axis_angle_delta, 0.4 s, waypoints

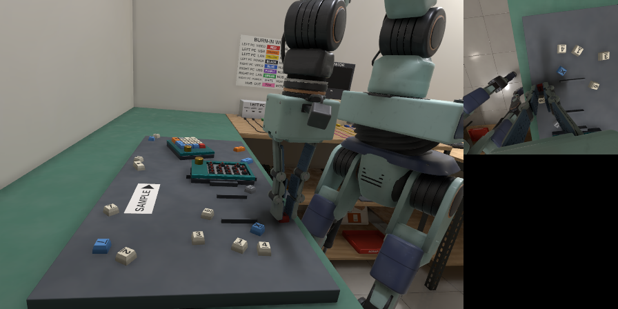R 441 82 48, 0 0 -100, 97 -25 0, 14. Camera 748 374 253, -52 -80 -29, -85 52 10

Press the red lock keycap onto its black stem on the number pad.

position: 0.0 -0.1 0.4; rotation: 0.26 -0.95 -0.17 0.1; gripper: 0.0
